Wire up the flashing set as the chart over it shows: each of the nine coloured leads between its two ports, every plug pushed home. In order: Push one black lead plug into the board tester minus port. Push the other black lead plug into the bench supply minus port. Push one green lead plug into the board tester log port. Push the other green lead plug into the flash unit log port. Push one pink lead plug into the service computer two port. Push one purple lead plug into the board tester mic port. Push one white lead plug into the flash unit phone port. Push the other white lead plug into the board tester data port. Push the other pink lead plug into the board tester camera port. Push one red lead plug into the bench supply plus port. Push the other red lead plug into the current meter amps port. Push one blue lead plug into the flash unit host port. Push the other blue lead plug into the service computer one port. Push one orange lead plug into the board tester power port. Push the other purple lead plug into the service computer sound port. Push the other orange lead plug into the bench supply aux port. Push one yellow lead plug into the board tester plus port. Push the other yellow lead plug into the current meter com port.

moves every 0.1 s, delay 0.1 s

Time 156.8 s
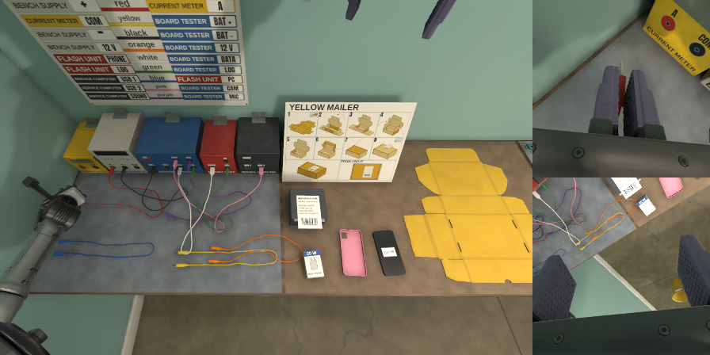C561 R546546339500600500590500457094e559517260 L334684340451553569582500558010e368629233

L495500514500519500500
L496501514500519500500
L496501514500519500500
L496501513500519499500
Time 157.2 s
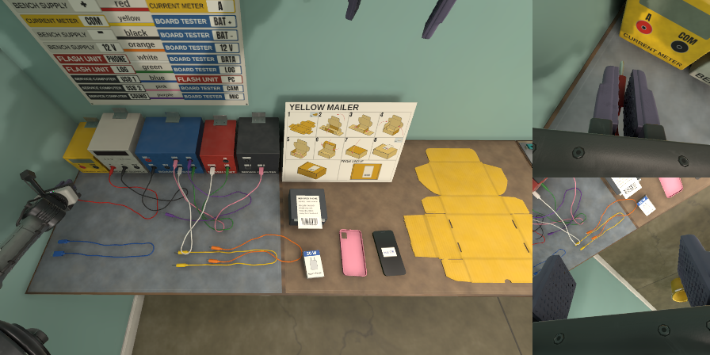C561 R546546339500600500590500457094e559517260 L332684346472553580594501533010e360620240

L496503514500518499500
L497510517500516500500
L499516519500513500500
L501513519500508500500
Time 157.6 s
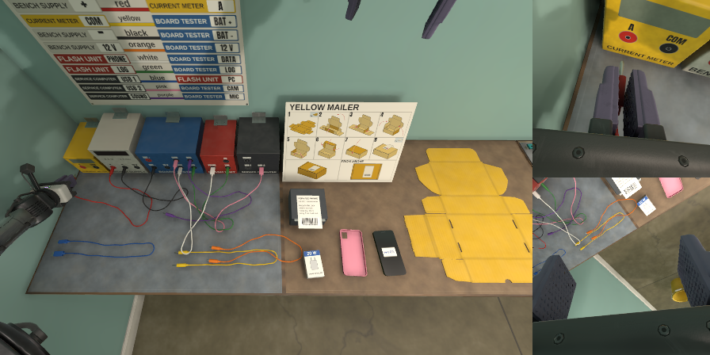C561 R546546339500600500590500457094e559517260 L330687352494553585600500507010e359614252

L501506516
L500502509
hold
hold
